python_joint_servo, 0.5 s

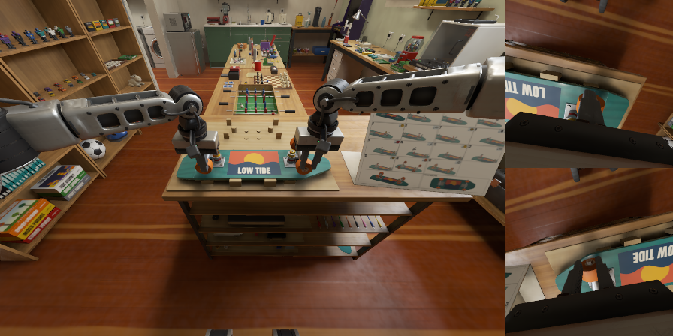R joints 105 34 -116 90 -77 72 -129, 490 -172 116, 1 0 -100, 1 100 0, 24. L joints 87 33 -94 88 -93 85 -127, 494 150 101, 1 1 -100, 2 100 1, 0. Torso joints 457. Base. Head 0 45. Camera 121 0 472, 71 0 -71, 0 -100 0
right.servo_j([1.827, 0.597, -2.030, 1.570, -1.350, 1.258, -2.243])
right.gripper.move(0.024)
left.servo_j([1.523, 0.585, -1.634, 1.530, -1.616, 1.479, -2.208])
left.gripper.move(0.000)
torso.move(0.457)
base.move(0.000, 0.000, 0.000)
head.move(-0.002, 0.786)

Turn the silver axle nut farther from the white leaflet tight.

right.servo_j([1.827, 0.598, -2.030, 1.569, -1.350, 1.258, -2.245])
left.servo_j([1.519, 0.626, -1.633, 1.542, -1.616, 1.475, -2.238])
head.move(-0.004, 0.784)
